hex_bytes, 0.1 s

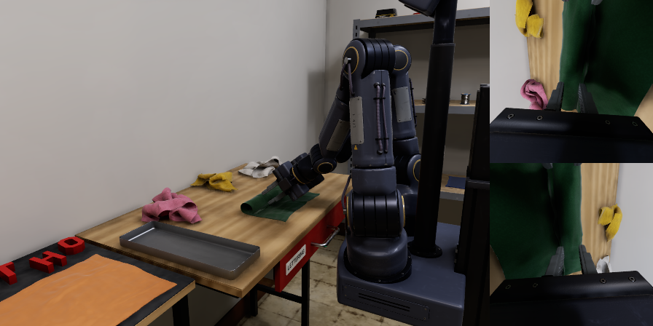R 134 376 1203, -67 63 40, -53 -78 32, 26. L 66 377 1094, -67 63 41, 54 78 -32, 25. Base. Camera 1219, -1 24 97, 100 3 0

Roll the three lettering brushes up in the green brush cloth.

8007FE7B88368117FEC397F480A7B47CB7F87FCC4B800800800
